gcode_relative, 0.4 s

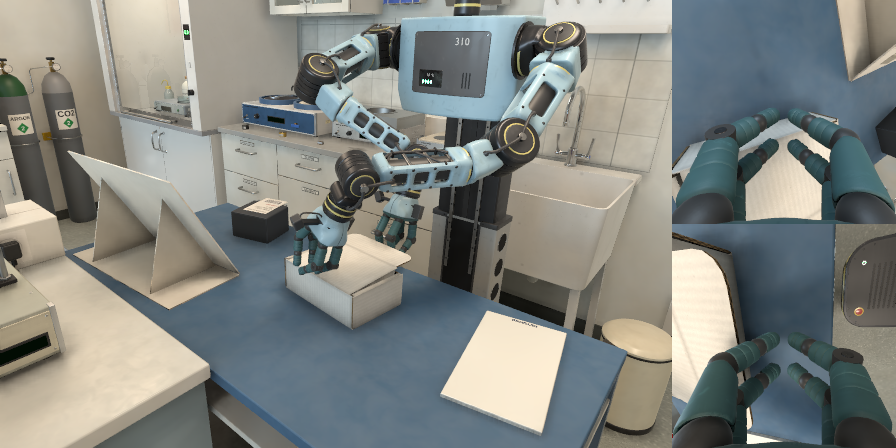R 338 16 939, 33 -4 -94, -94 11 -33, 7, tips 19 -12 131, 19 12 131, -19 11 131, -19 -12 131. L 584 -11 986, 13 -44 -89, -26 -88 40, 7, tips 18 11 131, 19 -12 131, -19 -13 132, -19 12 131. Base. Camera 1162 582 1407, -69 -62 -38, -67 74 1

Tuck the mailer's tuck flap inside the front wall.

T1 G91 G1 X0.3 Y0.1 Z-0.6 A0.0 B0.0 C0.0 S7.6
T2 G91 G1 X-0.8 Y1.3 Z-12.2 A0.0 B0.0 C0.0 S6.4
T2 M100 (middle) 0.0 1.0 -0.1
